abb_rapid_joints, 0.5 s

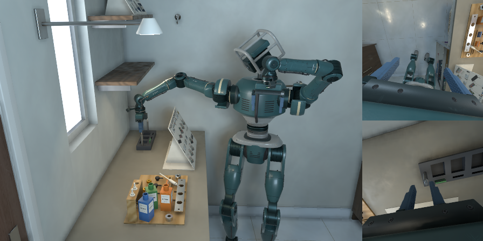R joints 69 117 -98 72 -72 68 25, 105 -741 949, 0 0 -100, -96 -28 0, 34. L joints 134 22 -103 88 -50 97 -116, 411 68 1261, 0 0 -100, 0 -100 0, 110. Torso joints 446. Base. Camera 1791 145 1683, -89 -32 -34, -33 94 -1
T_ROB_R: MoveAbsJ [69.0,116.7,-97.6,71.6,-71.7,68.3,24.8], vmax, fine, tool0;
T_ROB_R: g_MoveTo 33.6;
T_ROB_L: MoveAbsJ [133.6,22.0,-102.6,88.0,-50.3,96.7,-116.1], vmax, fine, tool0;
T_ROB_L: g_MoveTo 110.0;
Set_torso [446.0];
Set_base [0.0,0.0,0.0];

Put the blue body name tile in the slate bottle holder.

T_ROB_R: MoveAbsJ [67.5,116.6,-94.1,73.0,-72.5,70.1,26.9], vmax, fine, tool0;
T_ROB_R: g_MoveTo 57.6;
T_ROB_L: MoveAbsJ [133.5,22.1,-102.6,88.0,-50.3,96.6,-116.1], vmax, fine, tool0;
